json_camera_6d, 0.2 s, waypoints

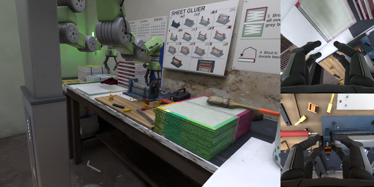R 82 -62 1122, -5 97 25, -65 -22 72, 34, tips 18 -25 147, 18 25 147, -18 18 151, -18 -16 150. L -227 -197 1338, -5 97 24, 100 5 1, 32, tips 18 24 147, 18 -24 146, -18 -24 146, -18 24 147. Base. Camera 1185, 5 -97 -25
{"right": {"position": [0.082, -0.062, 1.122], "rotation": [-0.755, 0.126, -0.643, -0.654, -0.221, 0.724], "gripper": 0.034, "thumb": [0.018, -0.025, 0.147], "index": [0.018, 0.025, 0.147], "middle": [-0.018, 0.018, 0.151], "ring": [-0.018, -0.016, 0.150]}, "left": {"position": [-0.227, -0.197, 1.338], "rotation": [-0.002, -0.240, 0.971, 0.999, 0.047, 0.014], "gripper": 0.032, "thumb": [0.018, 0.024, 0.147], "index": [0.018, -0.024, 0.146], "middle": [-0.018, -0.024, 0.146], "ring": [-0.018, 0.024, 0.147]}, "base": [0.000, 0.000, 0.000]}

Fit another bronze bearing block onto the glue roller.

{"right": {"position": [0.083, -0.061, 1.121], "rotation": [-0.754, 0.139, -0.642, -0.656, -0.220, 0.722], "gripper": 0.039, "thumb": [0.018, -0.028, 0.147], "index": [0.018, 0.028, 0.147], "middle": [-0.018, 0.021, 0.150], "ring": [-0.018, -0.020, 0.150]}, "left": {"position": [-0.227, -0.197, 1.337], "rotation": [-0.002, -0.240, 0.971, 0.999, 0.047, 0.014], "gripper": 0.032, "thumb": [0.018, 0.025, 0.147], "index": [0.018, -0.023, 0.146], "middle": [-0.018, -0.024, 0.147], "ring": [-0.018, 0.025, 0.147]}, "base": [0.000, 0.000, 0.000]}
